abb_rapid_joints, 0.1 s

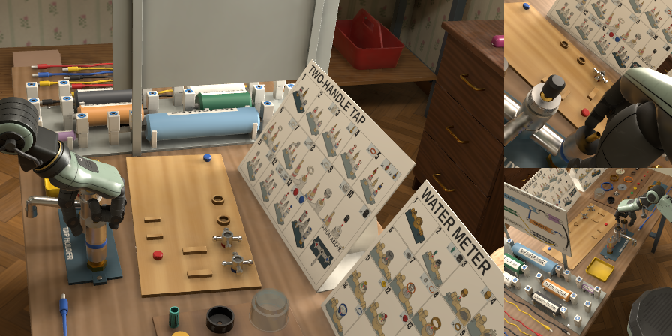R joints -2 -12 123 10 -76 -16, 474 66 104, 0 0 -100, 95 32 0, 27, tips 20 24 148, 19 89 150, 8 52 87, -13 49 77. Torso joints 757. Base. Camera 620 -978 929, 10 83 -55, 99 -6 9
MoveAbsJ [-1.7,-12.1,123.4,10.4,-75.6,-16.3], vmax, fine, tool0;
g_MoveTo 27.3;
Set_thumb [19.6,23.7,148.5];
Set_index [19.5,88.6,150.2];
Set_middle [8.0,51.6,87.2];
Set_ring [-13.4,49.1,76.5];
Set_torso [756.9];
Set_base [0.0,0.0,0.0];

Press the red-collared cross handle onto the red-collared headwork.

MoveAbsJ [-1.7,-11.7,124.6,10.4,-77.1,-16.0], vmax, fine, tool0;
g_MoveTo 27.2;
Set_thumb [19.9,23.3,148.5];
Set_index [19.4,88.4,150.1];
Set_middle [8.0,52.5,89.0];
Set_ring [-13.5,48.8,78.9];
